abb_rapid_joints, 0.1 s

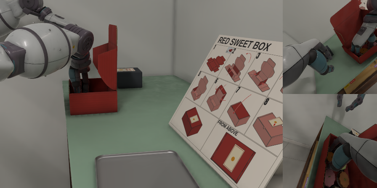R joints 54 5 -54 74 53 -64 -31, 671 209 23, 0 0 -100, 23 97 0, 45, tips 21 25 153, 30 89 154, 6 92 154. L joints 19 40 4 112 45 -68 -1, 649 409 173, 16 -3 -99, -96 22 -17, 24, tips 21 -36 153, 30 -80 154, 5 -80 154. Torso joints 539. Base. Camera 616 -917 318, 25 94 -25, 97 -25 0
T_ROB_R: MoveAbsJ [54.4,5.4,-53.8,74.2,53.4,-64.1,-31.4], vmax, fine, tool0;
T_ROB_R: g_MoveTo 45.1;
T_ROB_R: Set_thumb [21.3,25.0,153.0];
T_ROB_R: Set_index [30.0,89.3,154.0];
T_ROB_R: Set_middle [5.5,91.7,154.4];
T_ROB_L: MoveAbsJ [18.8,40.1,4.4,111.9,44.6,-68.0,-0.9], vmax, fine, tool0;
T_ROB_L: g_MoveTo 24.1;
T_ROB_L: Set_thumb [21.0,-35.6,153.0];
T_ROB_L: Set_index [29.7,-79.9,154.1];
T_ROB_L: Set_middle [5.3,-80.3,153.9];
Set_torso [539.3];
Set_base [0.0,0.0,0.0];

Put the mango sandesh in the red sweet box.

T_ROB_R: MoveAbsJ [54.3,5.4,-53.8,74.2,53.3,-63.9,-31.5], vmax, fine, tool0;
T_ROB_R: g_MoveTo 30.4;
T_ROB_R: Set_thumb [21.5,31.9,152.1];
T_ROB_R: Set_index [29.9,86.0,153.5];
T_ROB_R: Set_middle [5.7,89.8,153.4];
T_ROB_L: Set_thumb [21.2,-35.5,153.0];
T_ROB_L: Set_index [29.8,-79.1,154.1];
T_ROB_L: Set_middle [5.4,-80.4,153.9];
